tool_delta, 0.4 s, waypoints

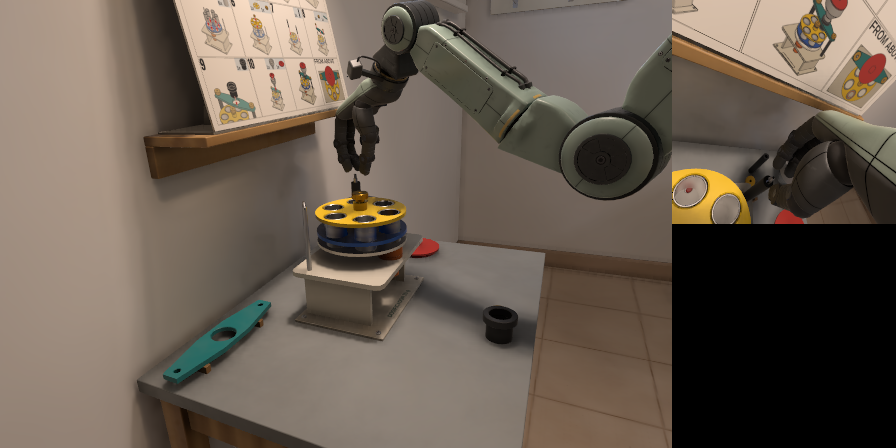R 33 165 834, -2 100 2, -52 -2 86, 20, tips 19 37 149, 31 75 150, 8 76 150, -13 49 79. Camera 397, -2 32 95, 100 6 0

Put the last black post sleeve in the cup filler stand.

R469523525501500495506t500497500i500503500m500503500r500500500
